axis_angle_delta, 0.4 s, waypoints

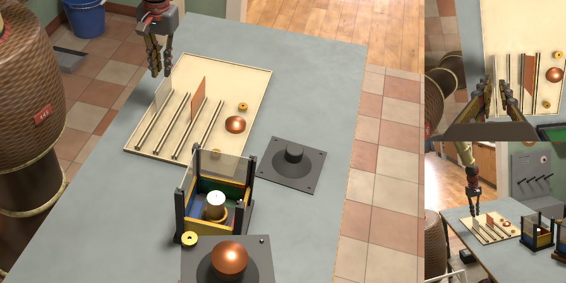R 416 236 134, 1 1 -100, 98 18 1, 17. Base. Camera 977 -569 881, -31 62 -72, 88 47 2

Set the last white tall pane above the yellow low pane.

position: -0.2 0.0 -4.4
base: 0.0 0.0 0.0
